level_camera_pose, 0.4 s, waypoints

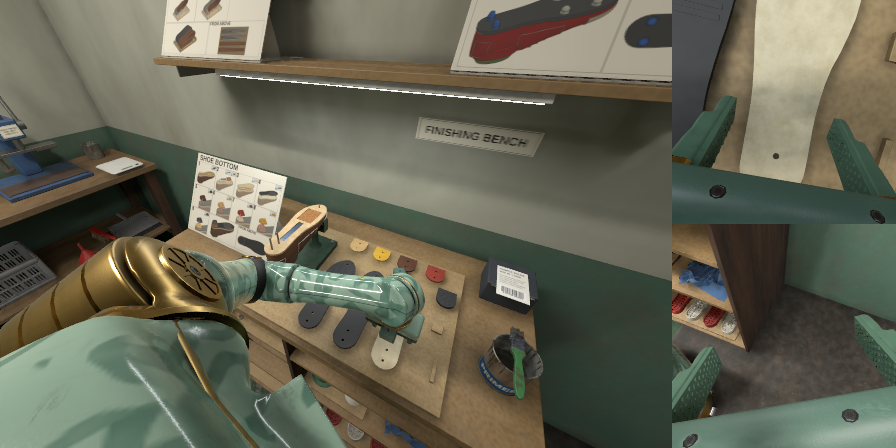R 463 549 -262, 14 61 78, 97 -24 1, 110. L 135 561 313, 15 95 26, 87 0 -49, 76. Base. Head 52 37. Camera 615, 0 61 79, 100 0 0
R616637185514561578597476501110 L534640328515595526587500451076 B500500500 E500500

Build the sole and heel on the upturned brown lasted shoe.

L534645328515595526587500451076
